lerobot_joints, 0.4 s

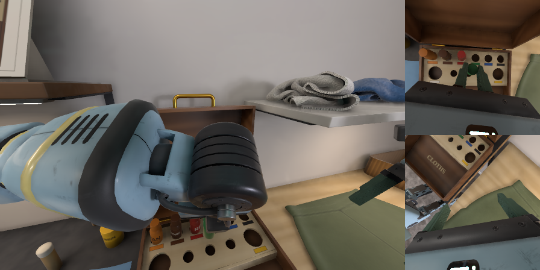R joints 51 88 21 129 123 -95 -14, 350 -336 179, 21 40 -89, 88 -47 -1, 110. L joints 144 5 -86 107 -98 94 -82, 454 -63 136, 49 -4 -87, -7 -100 1, 21. Torso joints 305. Base. Head -9 20. Camera 237 -14 396, 93 -14 -34, -15 -99 0
{"right_j1.pos": 51.2, "right_j2.pos": 88.2, "right_j3.pos": 21.3, "right_j4.pos": 128.8, "right_j5.pos": 122.9, "right_j6.pos": -94.6, "right_j7.pos": -13.6, "right_grip.pos": 100, "left_j1.pos": 144.1, "left_j2.pos": 5.1, "left_j3.pos": -85.6, "left_j4.pos": 107.2, "left_j5.pos": -98.1, "left_j6.pos": 93.8, "left_j7.pos": -81.9, "left_grip.pos": 19, "t1.pos": 304.6, "forward.pos": 0.0, "left.pos": 0.0, "turn_left.pos": 0.0, "pan.pos": -8.6, "tilt.pos": 20.1}

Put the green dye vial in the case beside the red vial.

{"right_j1.pos": 51.3, "right_j2.pos": 88.1, "right_j3.pos": 21.3, "right_j4.pos": 128.8, "right_j5.pos": 122.9, "right_j6.pos": -94.7, "right_j7.pos": -13.5, "right_grip.pos": 100, "left_j1.pos": 141.8, "left_j2.pos": 2.9, "left_j3.pos": -87.9, "left_j4.pos": 99.3, "left_j5.pos": -101.7, "left_j6.pos": 90.2, "left_j7.pos": -89.1, "left_grip.pos": 15, "t1.pos": 304.5, "forward.pos": 0.0, "left.pos": 0.0, "turn_left.pos": 0.0, "pan.pos": -8.6, "tilt.pos": 20.1}
